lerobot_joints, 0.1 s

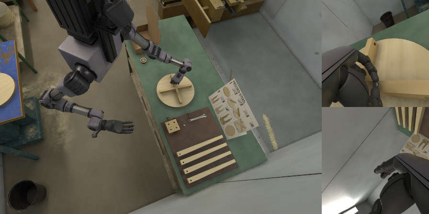R joints -50 15 135 0 25 -172, 310 -285 1375, 53 17 83, 81 18 -56, 96, tips 15 -12 123, 26 105 124, 5 106 125, -16 106 122, -40 102 103. L joints 25 21 43 50 -93 -128, 400 387 927, 0 1 -100, 30 95 0, 3, tips 15 -34 107, 22 -58 110, 5 -45 63, -12 -43 56, -28 -40 51. Torso joints 738. Base. Camera 591 -510 2409, -12 38 -92, 91 42 5
{"right_j1.pos": -49.9, "right_j2.pos": 15.3, "right_j3.pos": 134.7, "right_j4.pos": 0.1, "right_j5.pos": 25.4, "right_j6.pos": -172.4, "right_grip.pos": 100, "right_thumb_x.pos": 15.1, "right_thumb_y.pos": -12.1, "right_thumb_z.pos": 123.1, "right_index_x.pos": 25.9, "right_index_y.pos": 105.4, "right_index_z.pos": 124.4, "right_middle_x.pos": 5.0, "right_middle_y.pos": 106.3, "right_middle_z.pos": 125.3, "right_ring_x.pos": -16.1, "right_ring_y.pos": 106.2, "right_ring_z.pos": 121.7, "right_little_x.pos": -39.7, "right_little_y.pos": 102.0, "right_little_z.pos": 103.2, "left_j1.pos": 25.1, "left_j2.pos": 20.7, "left_j3.pos": 42.6, "left_j4.pos": 49.6, "left_j5.pos": -92.6, "left_j6.pos": -128.2, "left_grip.pos": 3, "left_thumb_x.pos": 14.5, "left_thumb_y.pos": -33.8, "left_thumb_z.pos": 107.5, "left_index_x.pos": 21.8, "left_index_y.pos": -58.1, "left_index_z.pos": 110.4, "left_middle_x.pos": 5.0, "left_middle_y.pos": -45.1, "left_middle_z.pos": 62.8, "left_ring_x.pos": -11.8, "left_ring_y.pos": -43.5, "left_ring_z.pos": 55.5, "left_little_x.pos": -27.8, "left_little_y.pos": -40.2, "left_little_z.pos": 50.5, "t1.pos": 738.4, "forward.pos": 0.0, "left.pos": 0.0, "turn_left.pos": 0.0}

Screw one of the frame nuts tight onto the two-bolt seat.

{"right_j1.pos": -49.8, "right_j2.pos": 15.2, "right_j3.pos": 134.7, "right_j4.pos": 0.0, "right_j5.pos": 25.4, "right_j6.pos": -172.3, "right_grip.pos": 100, "right_thumb_x.pos": 15.0, "right_thumb_y.pos": -12.0, "right_thumb_z.pos": 123.1, "right_index_x.pos": 25.9, "right_index_y.pos": 105.4, "right_index_z.pos": 124.5, "right_middle_x.pos": 5.0, "right_middle_y.pos": 106.3, "right_middle_z.pos": 125.3, "right_ring_x.pos": -16.1, "right_ring_y.pos": 106.2, "right_ring_z.pos": 121.8, "right_little_x.pos": -39.7, "right_little_y.pos": 102.0, "right_little_z.pos": 103.2, "left_j1.pos": 12.2, "left_j2.pos": 25.5, "left_j3.pos": 60.4, "left_j4.pos": 63.2, "left_j5.pos": -79.9, "left_j6.pos": -100.9, "left_grip.pos": 4, "left_thumb_x.pos": 14.6, "left_thumb_y.pos": -32.3, "left_thumb_z.pos": 107.5, "left_index_x.pos": 21.8, "left_index_y.pos": -58.4, "left_index_z.pos": 109.3, "left_middle_x.pos": 5.0, "left_middle_y.pos": -44.3, "left_middle_z.pos": 63.3, "left_ring_x.pos": -11.6, "left_ring_y.pos": -43.5, "left_ring_z.pos": 55.5, "left_little_x.pos": -27.4, "left_little_y.pos": -39.8, "left_little_z.pos": 50.7, "t1.pos": 738.4, "forward.pos": 0.1, "left.pos": 0.0, "turn_left.pos": 0.0}
